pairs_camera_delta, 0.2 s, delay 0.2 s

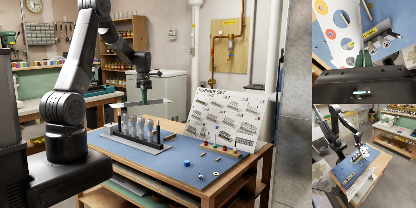R -61 -10 1365, 2 98 22, 39 19 -90, 3. Base. Camera 524, -2 -97 -22

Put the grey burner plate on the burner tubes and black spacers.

position x=-37 y=+15 z=-27 rotation rx=+1.2 ry=+34.0 rz=+8.1 grip=-3
